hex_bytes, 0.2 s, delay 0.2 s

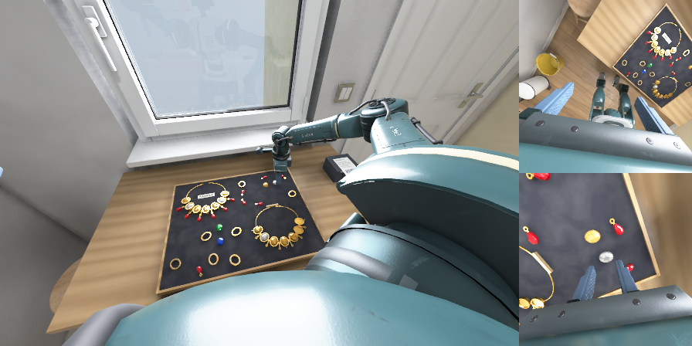R 81 544 535, 0 100 0, 3 0 100, 37. L -344 127 100, 0 100 0, 77 0 64, 110. Base. Head -39 44. Camera 1403, 0 69 72, 100 0 0

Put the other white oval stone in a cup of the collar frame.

80480C80780C803809AA7800800800800800800000800800800800800
